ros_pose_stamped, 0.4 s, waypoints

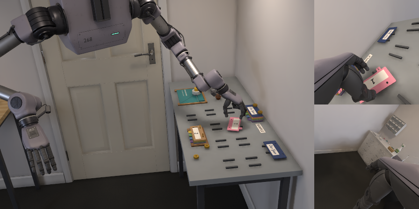R 304 -369 1028, 0 0 -100, 100 0 0, 96, tips 15 -12 123, 26 105 124, 5 106 125, -16 106 122, -40 102 103. L 266 569 861, 0 -1 -100, -76 -65 0, 56, tips 15 -11 124, 24 -82 126, 5 -83 125, -11 -40 66, -27 -38 60. Base. Camera 1374 -513 1709, -78 45 -45, 53 84 -8
right_pose: {position: {x: 0.3043, y: -0.3691, z: 1.0279}, orientation: {x: -0.707, y: -0.707, z: -0.001, w: 0.000}}
right_gripper: {position: 0.0960}
right_thumb: {thumb_x: 0.0150, thumb_y: -0.0121, thumb_z: 0.1231}
right_index: {index_x: 0.0259, index_y: 0.1054, index_z: 0.1244}
right_middle: {middle_x: 0.0050, middle_y: 0.1063, middle_z: 0.1253}
right_ring: {ring_x: -0.0161, ring_y: 0.1062, ring_z: 0.1217}
right_little: {little_x: -0.0397, little_y: 0.1020, little_z: 0.1032}
left_pose: {position: {x: 0.2659, y: 0.5686, z: 0.8614}, orientation: {x: 0.908, y: -0.418, z: 0.003, w: 0.002}}
left_gripper: {position: 0.0560}
left_thumb: {thumb_x: 0.0151, thumb_y: -0.0114, thumb_z: 0.1241}
left_index: {index_x: 0.0237, index_y: -0.0823, index_z: 0.1257}
left_middle: {middle_x: 0.0050, middle_y: -0.0826, middle_z: 0.1253}
left_ring: {ring_x: -0.0113, ring_y: -0.0397, ring_z: 0.0665}
left_little: {little_x: -0.0271, little_y: -0.0378, little_z: 0.0596}
base: {forward: 0.0000, left: 0.0000, turn_left: 0.000}

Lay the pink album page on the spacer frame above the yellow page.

right_pose: {position: {x: 0.3042, y: -0.3701, z: 1.0282}, orientation: {x: -0.707, y: -0.707, z: 0.000, w: 0.000}}
left_pose: {position: {x: 0.2671, y: 0.5741, z: 0.8253}, orientation: {x: 0.907, y: -0.421, z: 0.003, w: 0.001}}
left_thumb: {thumb_x: 0.0151, thumb_y: -0.0117, thumb_z: 0.1241}
left_index: {index_x: 0.0236, index_y: -0.0822, index_z: 0.1257}
left_middle: {middle_x: 0.0050, middle_y: -0.0815, middle_z: 0.1253}
left_ring: {ring_x: -0.0113, ring_y: -0.0397, ring_z: 0.0666}
left_little: {little_x: -0.0273, little_y: -0.0373, little_z: 0.0594}
base: {forward: 0.0000, left: -0.0001, turn_left: 0.000}
